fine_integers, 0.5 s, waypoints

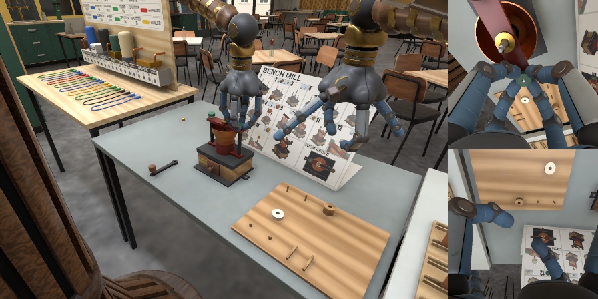R 499 -369 1048, 0 0 -100, 71 71 0, 46, tips 0 -33 163, 146 0 158, 0 33 163, -146 0 158. L 520 -54 986, 0 0 -100, 93 36 0, 19, tips 0 19 178, 18 -1 177, -1 -19 179, -20 1 179. Base. Camera -73 -517 1343, 64 57 -52, 67 -74 0
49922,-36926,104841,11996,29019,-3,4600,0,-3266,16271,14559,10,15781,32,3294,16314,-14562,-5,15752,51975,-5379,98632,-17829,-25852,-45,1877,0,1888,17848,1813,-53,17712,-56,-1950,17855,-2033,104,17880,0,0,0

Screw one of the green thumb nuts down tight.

49926,-36966,104830,11990,29014,-6,4617,0,-3253,16270,14551,10,15790,32,3307,16308,-14508,-5,15819,51937,-5507,98630,-24179,-20061,-19,400,-100,184,16845,-83,356,16611,-125,453,16354,571,-330,16276,-10,-12,-2
